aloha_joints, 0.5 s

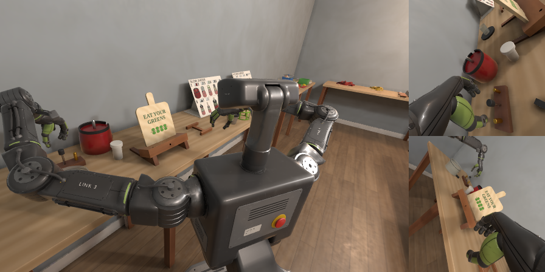R joints -52 123 69 108 125 -44 -34, 477 -141 164, 31 15 -94, 27 93 24, 46, tips 15 16 124, 21 77 126, 4 77 125, -13 78 121, -27 80 109. L joints 100 67 -70 55 95 -83 -45, 529 558 143, 9 15 -98, -86 50 0, 50, tips 15 -14 124, 23 -79 126, 6 -79 125, -10 -40 66, -21 -39 60. Torso joints 224. Base. Camera -306 305 548, 81 -38 -45, -39 -92 8
[1.754, 1.172, -1.226, 0.954, 1.653, -1.448, -0.791, 0.52, 0.015, -0.014, 0.124, 0.023, -0.079, 0.126, 0.006, -0.079, 0.125, -0.010, -0.040, 0.066, -0.021, -0.039, 0.060, -0.907, 2.139, 1.204, 1.881, 2.187, -0.764, -0.600, 0.48, 0.015, 0.016, 0.124, 0.021, 0.077, 0.126, 0.004, 0.077, 0.125, -0.013, 0.078, 0.121, -0.027, 0.080, 0.109, 0.224, 0.000, 0.000, 0.000]

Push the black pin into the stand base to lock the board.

[1.661, 1.216, -1.223, 1.041, 1.680, -1.366, -0.765, 0.35, 0.015, -0.022, 0.124, 0.023, -0.069, 0.126, 0.006, -0.070, 0.125, -0.010, -0.040, 0.065, -0.021, -0.039, 0.060, -0.907, 2.139, 1.205, 1.881, 2.187, -0.764, -0.600, 0.49, 0.015, 0.016, 0.124, 0.021, 0.077, 0.126, 0.004, 0.077, 0.125, -0.012, 0.077, 0.121, -0.027, 0.079, 0.109, 0.224, 0.000, 0.000, 0.000]
